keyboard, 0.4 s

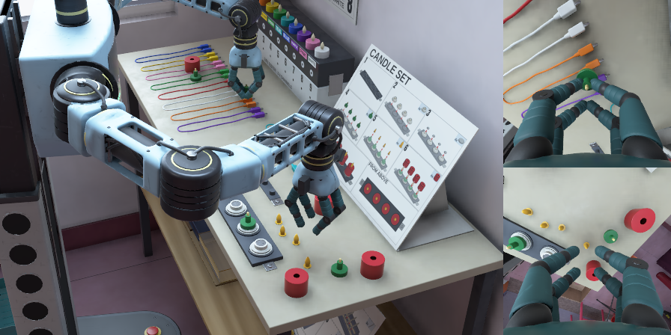R 122 904 1160, 0 100 0, 80 0 -60, 20, tips 18 -18 131, 19 19 131, -19 18 131, -19 -18 131. L -14 950 1775, 1 100 1, 100 0 -9, 6, tips 19 11 130, 19 -12 131, -19 -6 130, -19 6 130. Base. Camera 1015, 0 56 83, 100 0 0

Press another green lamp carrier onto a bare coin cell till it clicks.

L> a11 r6 s96 x6
